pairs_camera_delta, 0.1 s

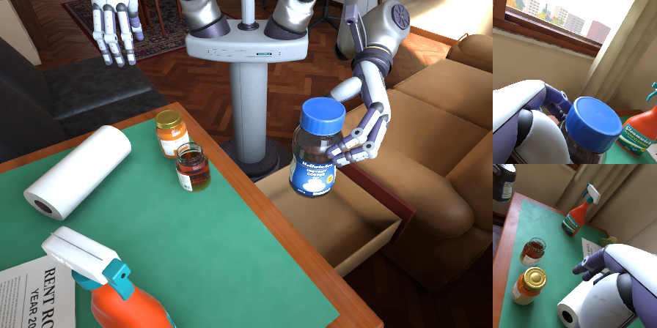R -249 -259 639, 3 71 70, 3 70 -71, 106, tips 16 -12 136, 28 115 137, 6 116 138, -18 116 134. L 121 -43 471, -76 64 14, -40 -63 67, 72, tips 16 -4 137, 26 -91 138, 6 -94 138, -15 -89 134. Camera 1255, -3 -71 -70

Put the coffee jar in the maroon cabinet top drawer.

R: position x=+0 y=+0 z=+0 | L: position x=+2 y=+1 z=+3 grip=-15 thumb thumb_x=+4 thumb_y=-40 thumb_z=-5 index index_x=-2 index_y=+23 index_z=-4 middle middle_x=+0 middle_y=+14 middle_z=-3 ring ring_x=+0 ring_y=+4 ring_z=-1
